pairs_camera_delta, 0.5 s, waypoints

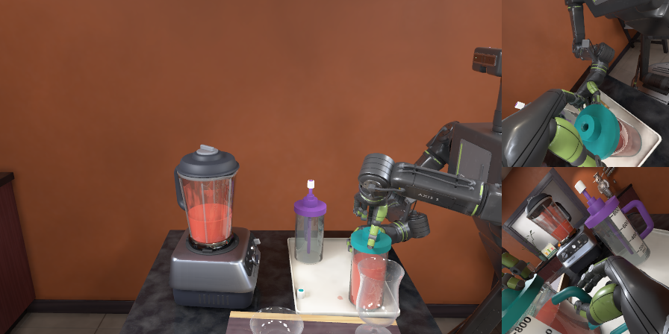R 304 227 1130, -52 43 -74, -85 -16 50, 20, tips 15 30 124, 24 64 125, 6 65 126, -10 40 66, -21 39 59. L 300 162 1017, -5 93 35, -32 32 -89, 96, tips 15 12 123, 23 -106 124, 6 -106 125, -10 -40 66, -21 -39 59. Base. Camera 1604, -1 -95 -31

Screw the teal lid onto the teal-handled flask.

R: position x=+0 y=+0 z=+0 grip=-1 thumb thumb_x=+0 thumb_y=+2 thumb_z=+0 index index_x=+0 index_y=+0 index_z=+0 middle middle_x=+0 middle_y=+1 middle_z=+0 ring ring_x=+0 ring_y=+0 ring_z=+0 little little_x=-1 little_y=+0 little_z=+0 | L: position x=+0 y=-3 z=-2 rotation rx=-0.9 ry=-47.3 rz=-20.7 thumb thumb_x=+0 thumb_y=+1 thumb_z=+0 index index_x=+0 index_y=+0 index_z=+0 middle middle_x=+0 middle_y=+0 middle_z=+0 ring ring_x=+0 ring_y=+0 ring_z=+0 little little_x=+0 little_y=+0 little_z=+0 | base forward=+0 left=+0 turn_left=+0.0
